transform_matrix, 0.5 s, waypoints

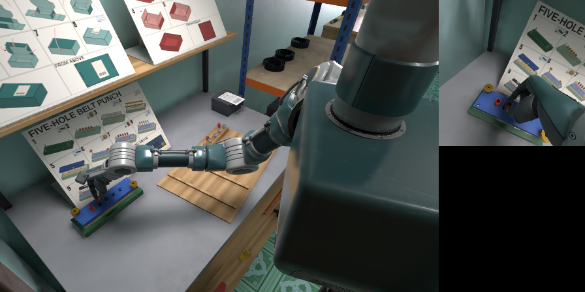R 632 -105 82, 11 23 -97, 93 -36 1, 2, tips 15 35 124, 16 57 125, 7 45 62, -10 43 56, -22 42 50. Base. Camera 141 264 736, 20 -73 -66, -96 -29 3
matrix: 0.347 0.932 0.106 0.632 0.902 -0.362 0.234 -0.105 0.256 0.014 -0.967 0.082; gripper: 0.002; thumb: 0.015 0.035 0.124; index: 0.016 0.057 0.125; middle: 0.007 0.045 0.062; ring: -0.010 0.043 0.056; little: -0.022 0.042 0.050
base: 0.000 0.000 0.000

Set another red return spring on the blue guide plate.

matrix: 0.347 0.931 0.111 0.631 0.901 -0.364 0.234 -0.105 0.258 0.018 -0.966 0.079; gripper: 0.000; thumb: 0.018 0.049 0.119; index: 0.018 0.045 0.120; ring: -0.011 0.043 0.055
